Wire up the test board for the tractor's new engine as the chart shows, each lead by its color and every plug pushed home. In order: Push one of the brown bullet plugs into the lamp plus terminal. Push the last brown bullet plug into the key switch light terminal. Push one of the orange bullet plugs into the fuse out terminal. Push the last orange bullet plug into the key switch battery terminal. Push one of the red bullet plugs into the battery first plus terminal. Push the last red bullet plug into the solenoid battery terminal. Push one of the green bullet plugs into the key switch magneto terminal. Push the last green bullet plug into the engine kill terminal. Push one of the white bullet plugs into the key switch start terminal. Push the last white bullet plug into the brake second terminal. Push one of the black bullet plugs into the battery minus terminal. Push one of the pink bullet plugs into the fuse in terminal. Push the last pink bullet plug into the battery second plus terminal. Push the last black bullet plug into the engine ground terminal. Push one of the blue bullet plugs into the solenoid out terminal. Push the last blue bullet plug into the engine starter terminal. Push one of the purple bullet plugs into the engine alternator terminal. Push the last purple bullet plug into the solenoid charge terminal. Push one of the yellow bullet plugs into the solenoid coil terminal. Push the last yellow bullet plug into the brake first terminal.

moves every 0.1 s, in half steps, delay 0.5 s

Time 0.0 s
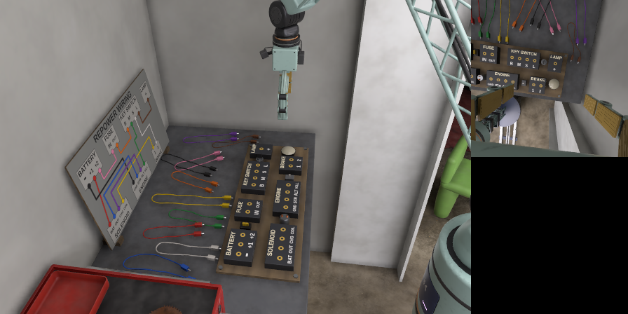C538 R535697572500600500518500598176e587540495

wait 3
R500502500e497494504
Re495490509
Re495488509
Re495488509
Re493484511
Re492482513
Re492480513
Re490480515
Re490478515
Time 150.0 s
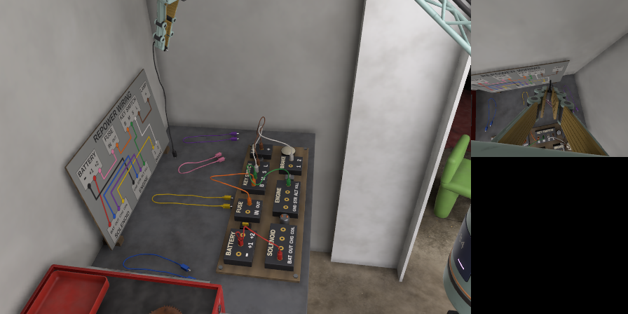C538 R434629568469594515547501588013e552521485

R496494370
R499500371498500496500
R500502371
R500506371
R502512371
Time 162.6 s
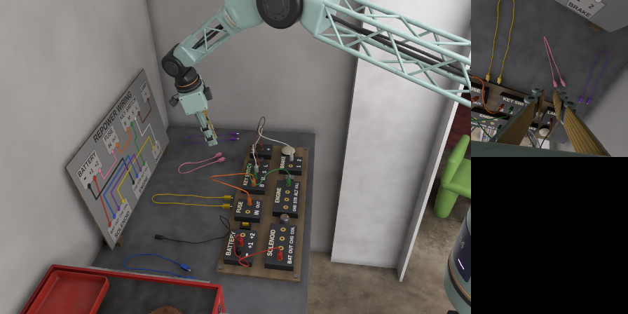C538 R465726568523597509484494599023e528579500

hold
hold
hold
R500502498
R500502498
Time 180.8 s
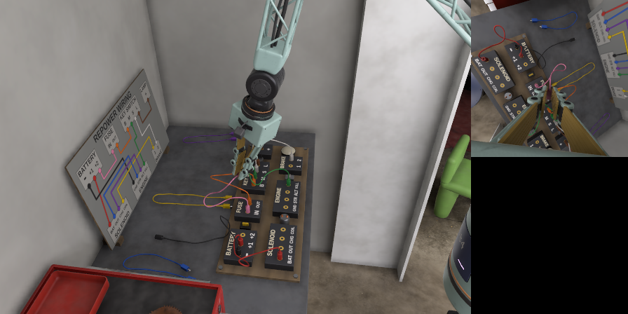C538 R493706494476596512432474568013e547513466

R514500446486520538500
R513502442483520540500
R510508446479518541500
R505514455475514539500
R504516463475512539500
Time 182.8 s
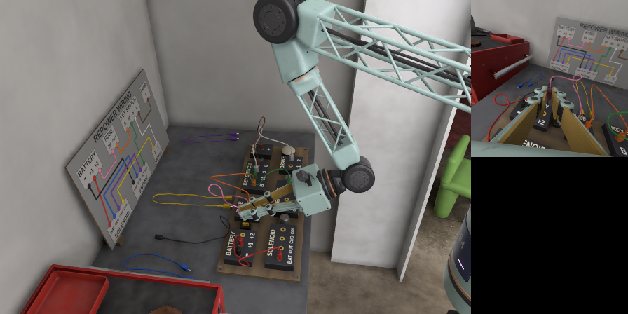C538 R497726468408538503501495600013e526589501

hold
hold
hold
R500510500
R500520498
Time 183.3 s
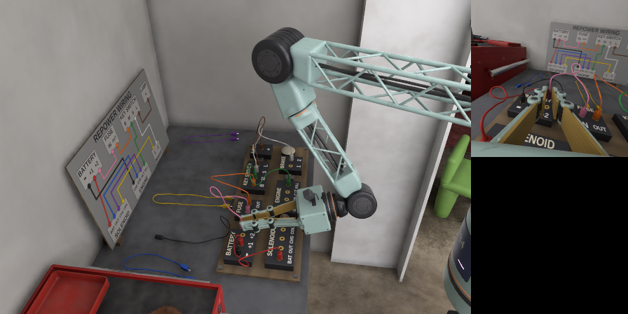C538 R497736468404526505505500600013e524618504

R498522498
R500520500
R500518500
R500514500
R500512500
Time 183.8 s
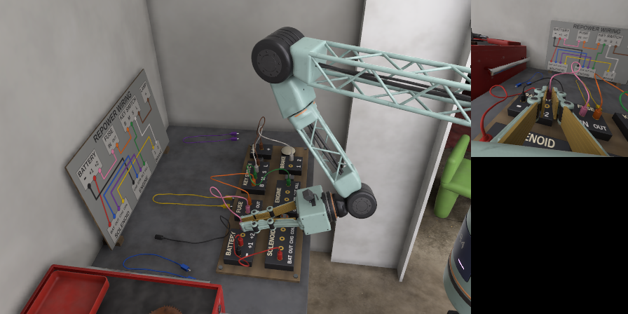C538 R497738468404527505505500600013e524617504

R500512500
R500516500500500496500
R500518500499500494500
R500518500
R498516500
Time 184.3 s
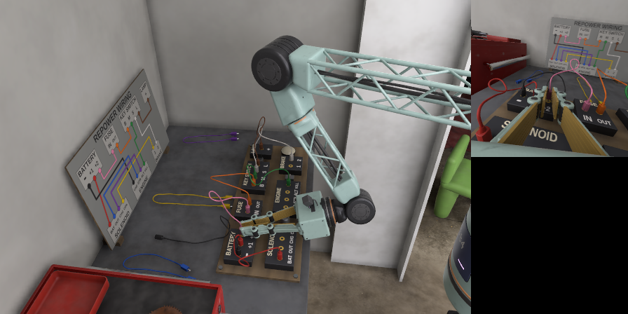C538 R497742467404527505505500600013e524623503

R498514500
hold
R498508500
R498506500
hold
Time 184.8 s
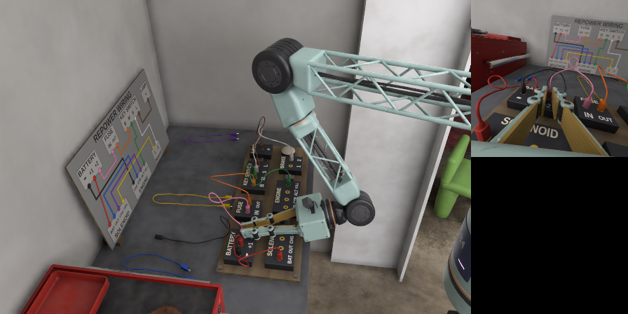C538 R497744467404527505505500600013e524625504

hold
R500500500500500500500
hold
hold
hold
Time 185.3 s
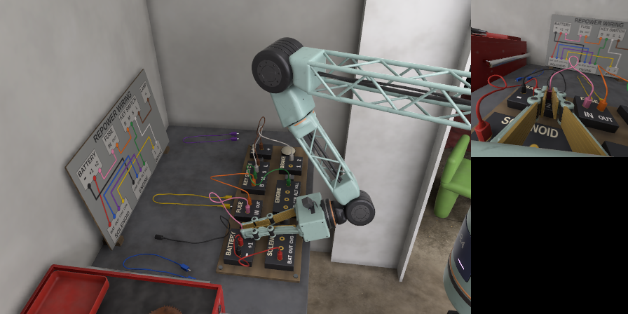C538 R497745467404528505505500600013e524624504

R500500500500500500510
hold
hold
hold
R508498499
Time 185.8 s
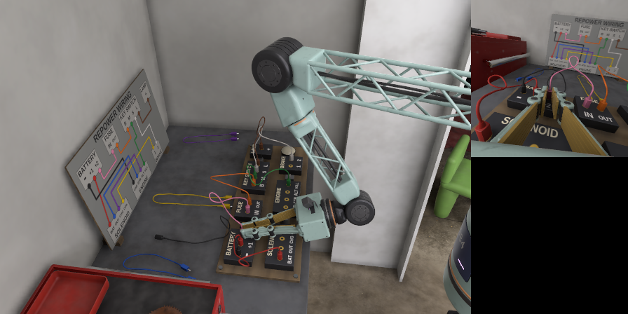C538 R497745467404528505505500600013e524624504

R532490498
R558472497500500498500
R574444497
R562422499502498500500
R529414505508494497500
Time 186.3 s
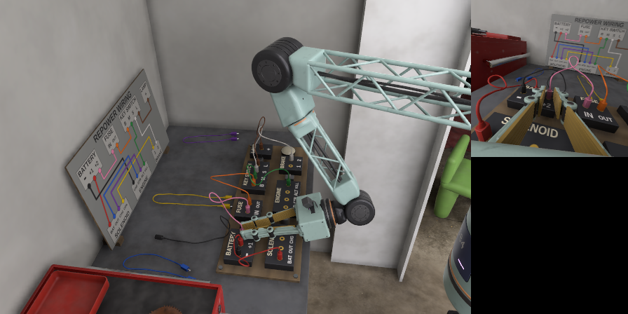C538 R498744467404528505505500600023e524624504

R497412510512490497506
R480422517517488494500
R471436524525486491500
R465446524529484488500
R468452520529482486500
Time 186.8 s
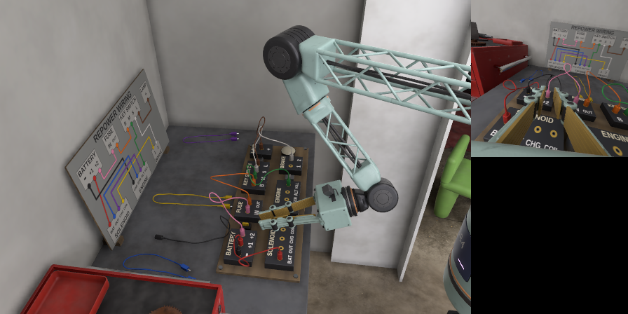C538 R513731467405531506505498600023e532620514

R475456511530480482500
R478460505532478478500
R483466494533476476500
R490470481535474472500
R489474475537472469500
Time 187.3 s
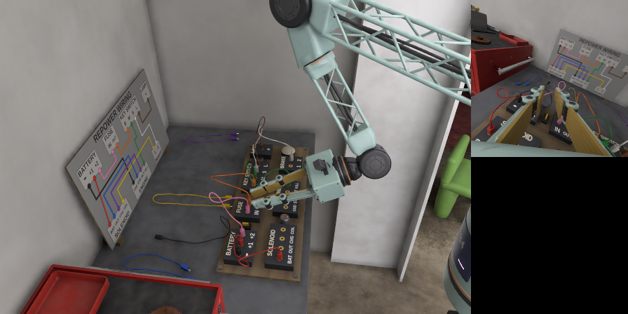C538 R506713472407538502492477597029e537584513

R475480475543466469500
R454488483547460468500
R425496493551456470500
R406500503553456471500
R394502507551454474500
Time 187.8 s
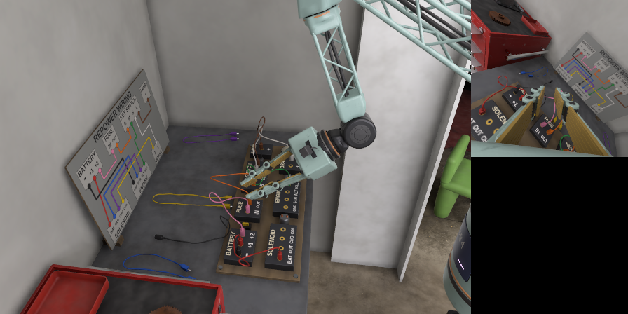C538 R501704471417556496464453580029e542548500

R392502505551454474500
R392504507551452474500
R392508503549450474500
R396516505545450476500
R402528504544446477500
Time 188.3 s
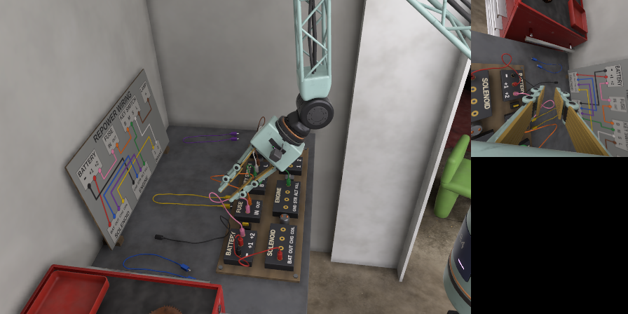C538 R483702468435576496427439532029e543521472

R410546503540444477500
R418556504534446478500
R442554505524458483500
R463542509513472490500
R469534512507478493500
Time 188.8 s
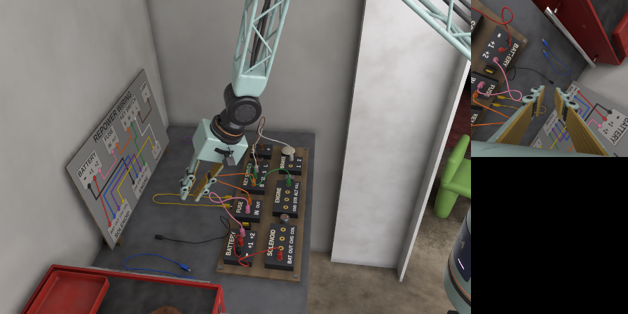C538 R455705470454589506415458467029e536519452

R471538508507480493500
R472544505507478493500
R475560507511474491500
R472588505513470488500
R476590503509474491500
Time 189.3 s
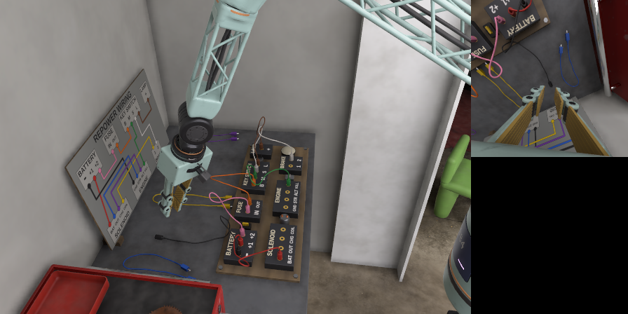C538 R440718470467594511431485429029e522534445

R486568504505484495500
R496534502
R498514500
hold
hold
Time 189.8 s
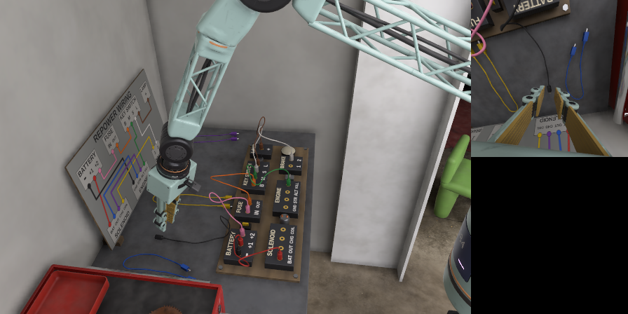C538 R432736471475596512450498414029e513550445

R489510505500498500500
R477522513
R476538515500496500500
R479544513
R489540507500498502500
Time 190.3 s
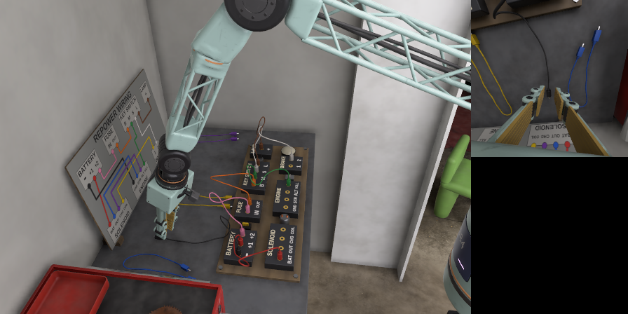C538 R431743471476596513454500411029e509559446

R494528503
R500514500
hold
R500504502500500500471
hold
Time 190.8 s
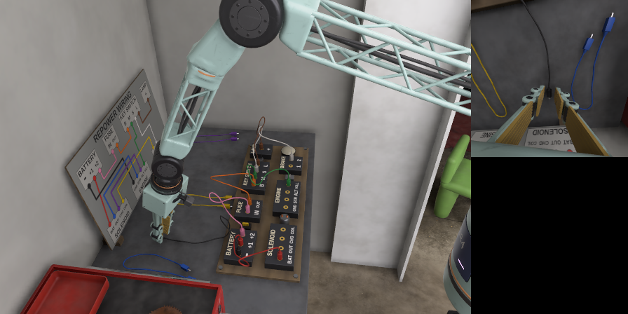C538 R426751474476596512456500410029e506568448

hold
hold
hold
R500502500
hold
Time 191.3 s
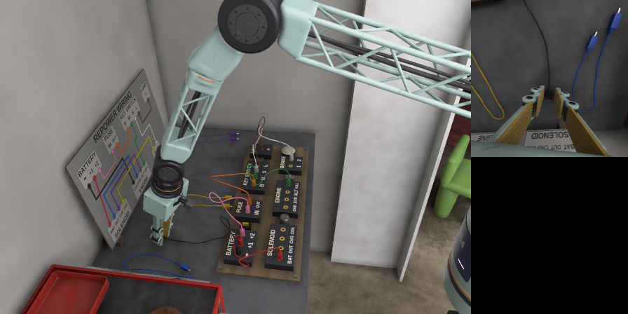C538 R426753474476596512456500410029e505571448

hold
R500472500
R502436502500502502500
R509398509499510506500
R516382516495518513500
R527384521492524515500
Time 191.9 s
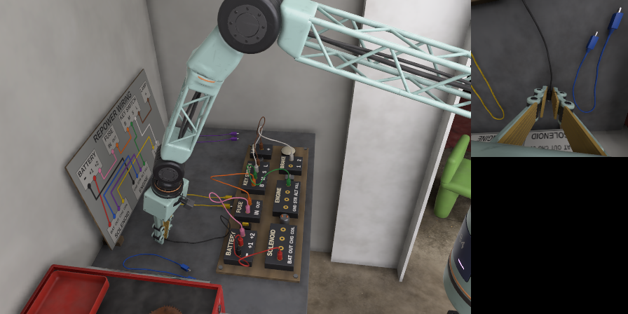C538 R426753474475596512456500410014e505571448

R535394526490528517500
R544418527488528518500
R553440524486528518500
R557456521484528516500
R561462525482530516500
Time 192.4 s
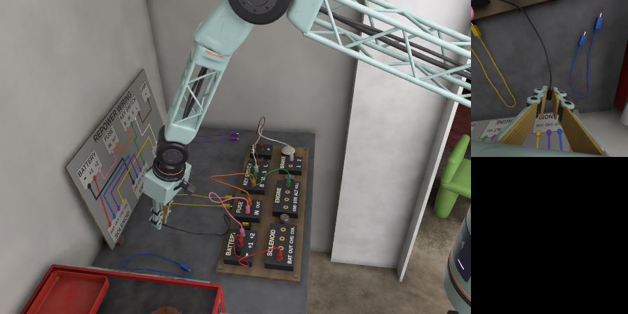C538 R428734476470595513450496413014e512554448

R584470526474536517500
R604474530468540520500
R620482530460542521500
R628492527456540519500
R632500522456540515500
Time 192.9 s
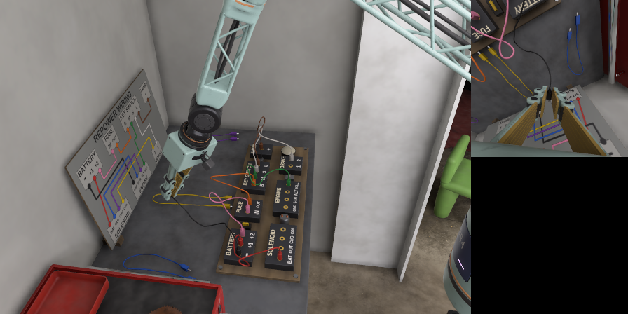C538 R438714483458590513433479428014e527532455

R633502520453540514500
R631504516453538512500
R631506514451538512500
R626508511449538514500
R618510508449538514500
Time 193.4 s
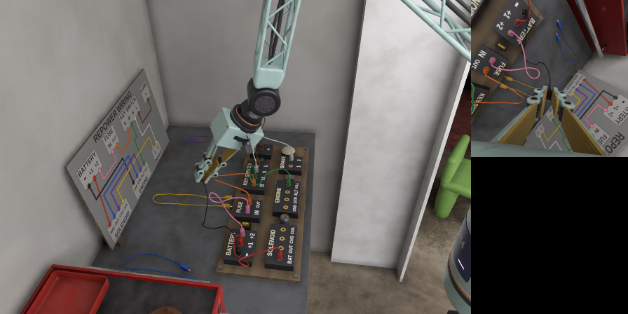C538 R468706492443582506420447471014e542522472

R606516507448540516500
R597522504444540517500
R581528504442538521500
R561534503444534523500
R546540500446532523500
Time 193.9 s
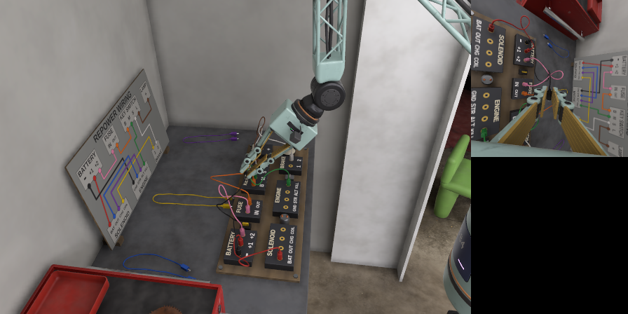C538 R503706496433574496428436527014e560525499

R532544502450528522500
R524548501455526524500
R518552500458522523500
R512558501464518522500
R508560501466516520500
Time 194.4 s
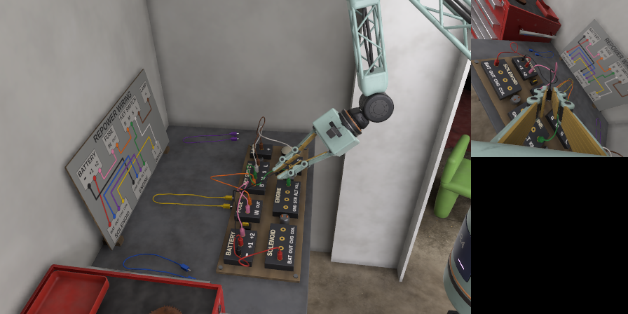C538 R527711497419558491458454578014e579548532

R506562501474514515500
R504558500483510510500
R500542498493504505500
R500520500498502500500
hold
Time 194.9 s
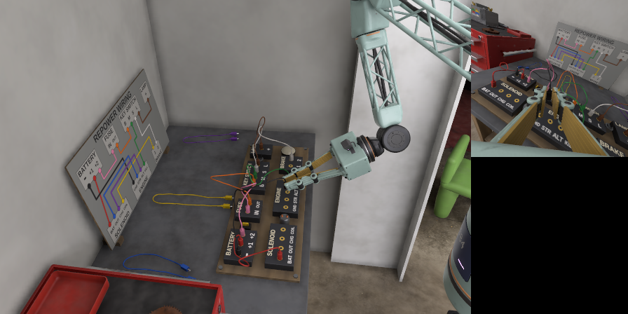C538 R533724497408537490484486598014e590587553

hold
hold
R500508500
R500516500
R500520500
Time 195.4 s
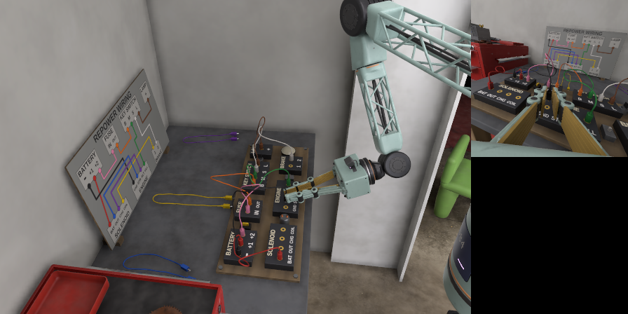C538 R534736497404526492492500600014e593612558

R500520500
R500518500
R500514500
R500510500
R500506500
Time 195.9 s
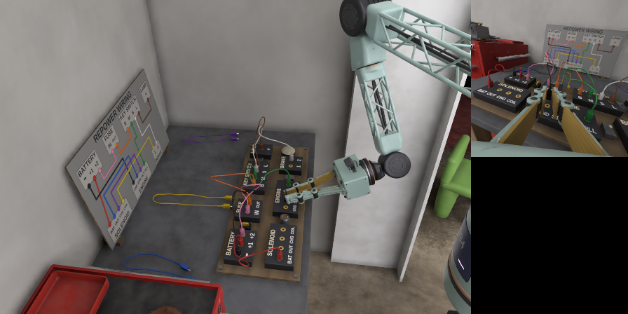C538 R534738497404527492492500600014e592612557

R500506502
hold
hold
hold
R500510502
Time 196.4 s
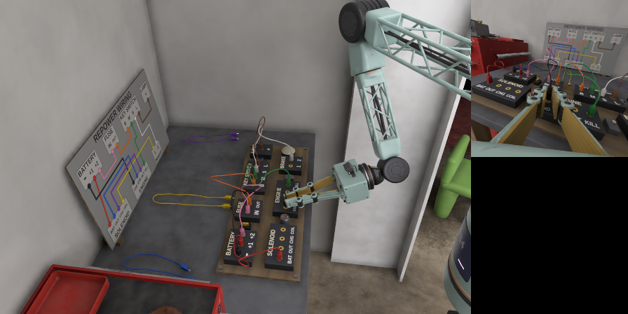C538 R534742497404527492492500600014e592617558

R500516502
R500518502502500496500
R498518502
R498514502501502494500
hold
R500510502
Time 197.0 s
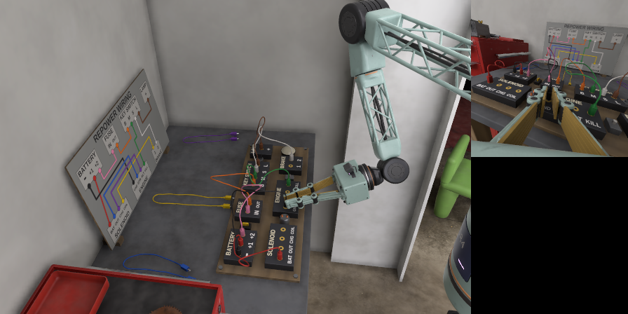C538 R534743497404527492492500600014e593618558

R500506502
hold
hold
R500500500500500500500
hold
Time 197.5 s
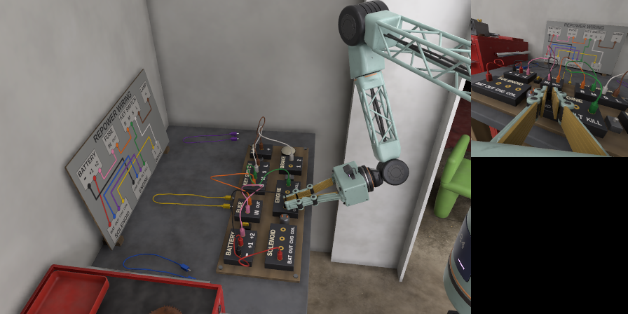C538 R534744497404527493492500600014e592619557

hold
hold
R500500500500500500510
R500500500500500500509
hold
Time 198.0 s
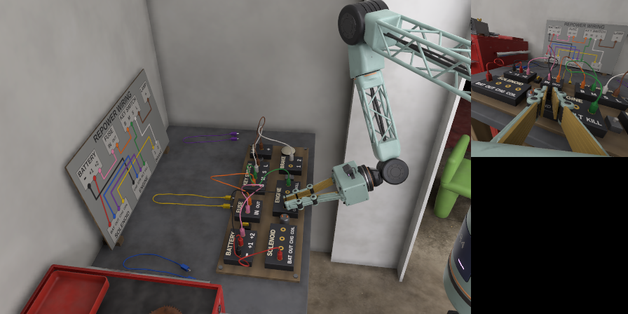C538 R534744497404528492492501600014e592618557

hold
R510496501
R532488502502500498500
R551464506
R549426506504498498500
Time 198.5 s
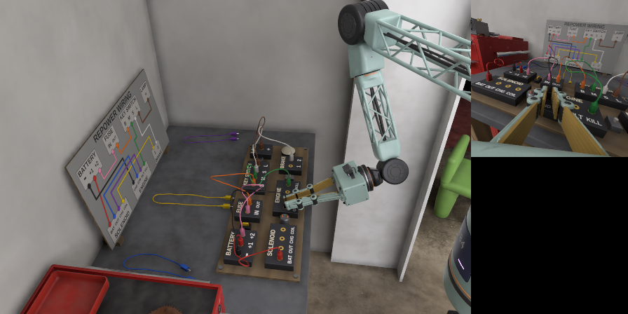C538 R534744497404528492492501600018e592618557

R534404502507494493500
R516414498512490486500
R502428500516488484500
R496436500518486482506
R494444499522484479500
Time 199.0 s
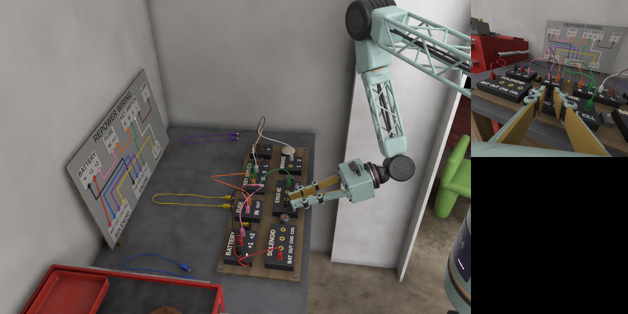C538 R540741497405529493493500600023e600615561

R494452499526484479500
R494458499526484479500
R490462499527482477500
R486466500529480474500
R484468498531480472500
